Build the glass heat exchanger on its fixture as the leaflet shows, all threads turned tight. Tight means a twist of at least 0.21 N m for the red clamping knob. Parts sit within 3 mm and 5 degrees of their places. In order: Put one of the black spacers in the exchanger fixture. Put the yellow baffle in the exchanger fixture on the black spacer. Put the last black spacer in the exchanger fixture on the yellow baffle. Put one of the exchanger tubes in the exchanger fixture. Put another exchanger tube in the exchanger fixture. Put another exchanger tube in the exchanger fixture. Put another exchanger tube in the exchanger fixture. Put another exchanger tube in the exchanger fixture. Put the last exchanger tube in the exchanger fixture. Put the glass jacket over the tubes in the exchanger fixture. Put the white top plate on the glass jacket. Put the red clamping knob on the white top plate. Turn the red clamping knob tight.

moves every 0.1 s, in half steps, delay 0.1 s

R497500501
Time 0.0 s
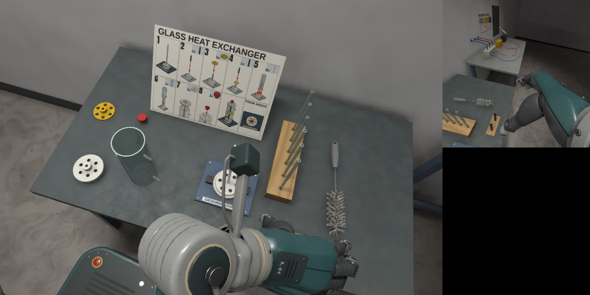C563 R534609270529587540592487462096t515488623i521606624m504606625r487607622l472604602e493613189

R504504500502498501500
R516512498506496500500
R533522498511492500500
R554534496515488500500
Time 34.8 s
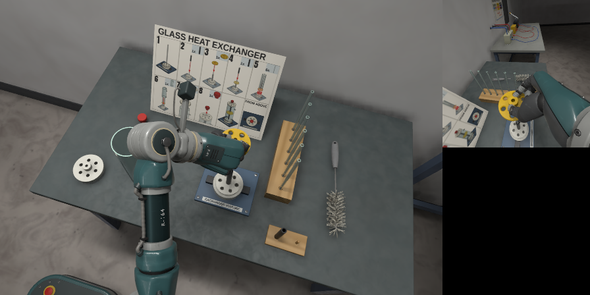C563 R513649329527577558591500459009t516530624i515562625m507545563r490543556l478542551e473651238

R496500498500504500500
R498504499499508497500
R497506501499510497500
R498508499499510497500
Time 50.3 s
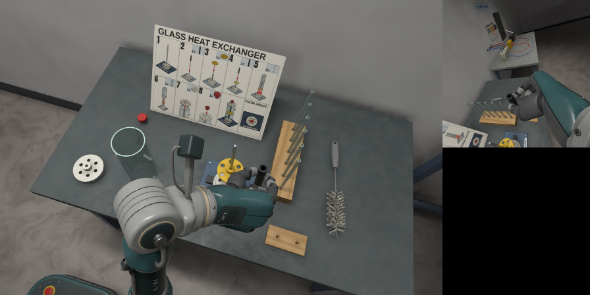C563 R520623305534562570590500456004t515533624i516557626m507545563r490542556l478542551e468663237

R470530594t503514496r500501500e486506546
R473528588501500498500e482506549
R475526583e480504548
R480524565
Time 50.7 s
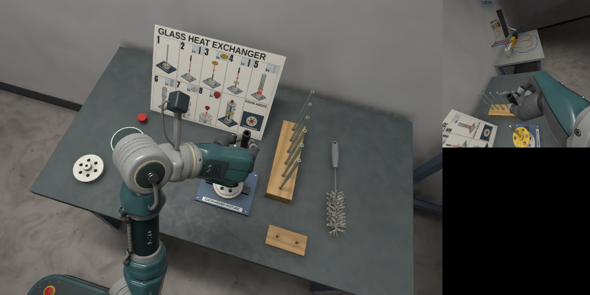C563 R515629323535562570590500456003t516533624i516557626m507545563r490543556l478542551e464664248

R485526543
R491526522
R494524509
R496514500
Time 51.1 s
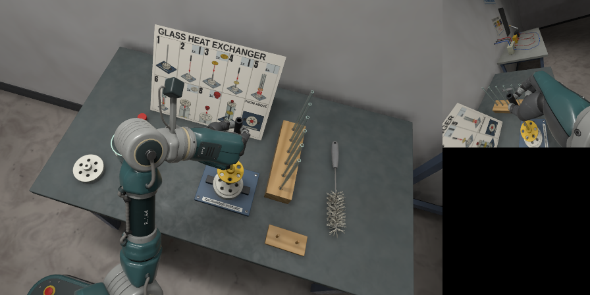C563 R513635329535562570590500456003t516533624i516557626m507545563r490543556l478542551e461666251

hold
hold
hold
R498506499
R501512498
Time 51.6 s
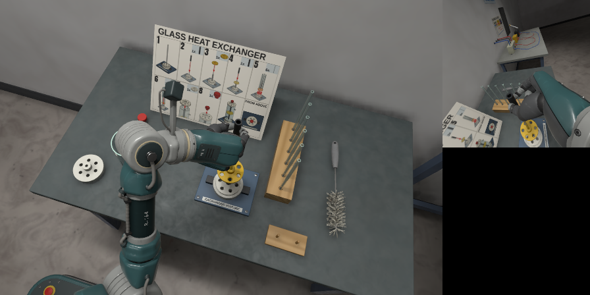C563 R513636329535562571590500456003t516533624i516557626m507545563r490543556l478542551e461667250

R499514497
R497512497
R496512498
R498510499
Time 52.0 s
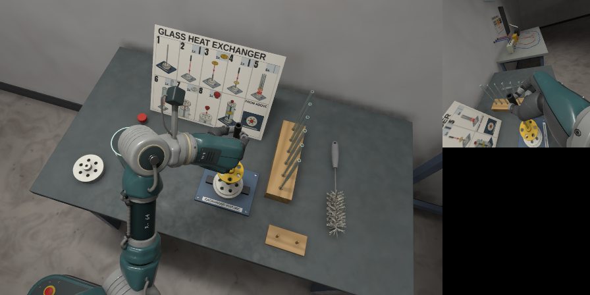C563 R513639329535562571590500456003t516533624i516557626m507545563r490543556l478542551e460669249

R498506499
hold
hold
hold
R496508498
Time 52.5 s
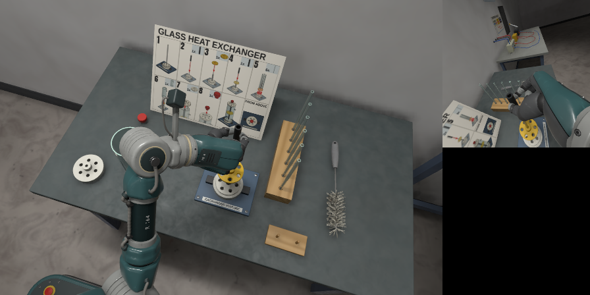C563 R513641329535562571590500456003t516533624i516557626m507545563r490543556l478542551e460670248

R496522498
R496542498
R498558499e491526470
R498570499
